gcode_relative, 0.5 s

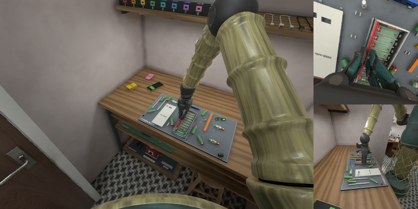R 791 -230 56, 0 0 -100, -57 -82 0, 12. Base. Camera 133 -6 797, 72 -5 -69, -7 -100 0

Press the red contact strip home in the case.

G91 G1 X-1.5 Y-0.7 Z1.1 A0.0 B0.0 C0.0 S20.0
